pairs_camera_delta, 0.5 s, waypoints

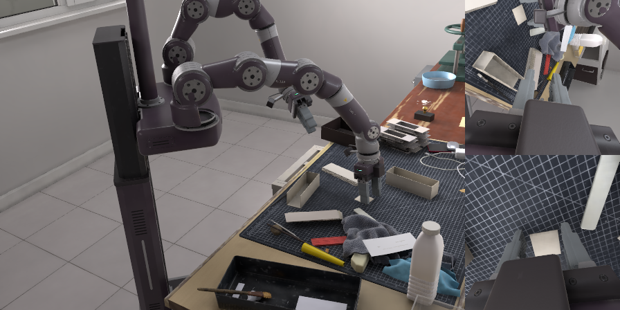R 442 130 1537, 15 93 35, -74 34 -58, 54. L 260 -93 1588, 40 82 -41, -5 -42 -90, 25. Camera 858, -7 -89 -45

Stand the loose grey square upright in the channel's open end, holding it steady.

R: position x=+2 y=+11 z=+3 rotation rx=+0.0 ry=+0.2 rz=-0.4 | L: position x=-1 y=-1 z=+0
